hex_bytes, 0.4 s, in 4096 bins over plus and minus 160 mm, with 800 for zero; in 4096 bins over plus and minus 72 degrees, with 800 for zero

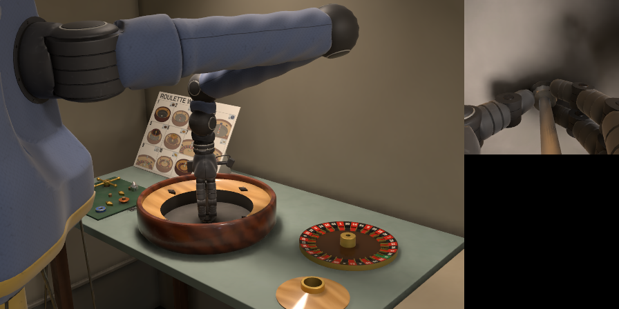R -90 679 1558, 1 100 -4, 7 -4 -100, 15, tips 0 -19 176, 15 18 178, -15 18 178. Base. Camera 716, -1 31 95, 100 3 0

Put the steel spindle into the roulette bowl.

82180D8037FF7D0CA7FF7800800800800800800800800800800800800
